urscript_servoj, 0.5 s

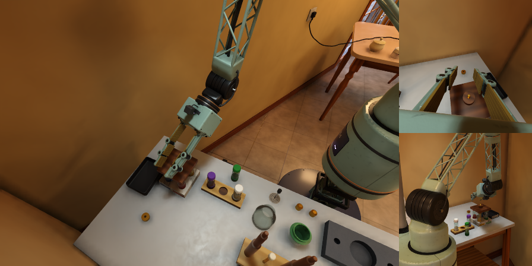R joints -22 49 123 122 52 18, 692 506 185, 22 80 -55, 93 -35 -13, 54. Torso joints 153. Camera 416 755 771, 32 -56 -76, -88 -47 -2
servoj([-0.3804, 0.8583, 2.1408, 2.1343, 0.9024, 0.3062])
rq_move(177)
set_torso([0.153])

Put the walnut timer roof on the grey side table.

servoj([-0.4293, 0.7899, 2.3373, 2.6112, 0.9273, 0.0105])
